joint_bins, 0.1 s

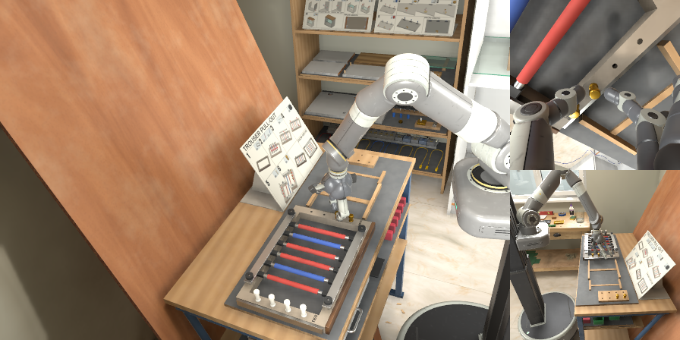R joints -28 43 -39 120 38 33 10, 525 -68 936, 4 -9 -100, 45 -89 10, 27, tips 0 -27 176, 30 113 166, 0 24 178, -30 114 166. Torso joints 878. Base. Camera 372 1226 2060, 26 -78 -58, -97 -23 -12

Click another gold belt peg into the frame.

125 123 122 128 119 135 130 47 128 128 128 128 128 128 128 128 128 128 129 127 128 128 128 128
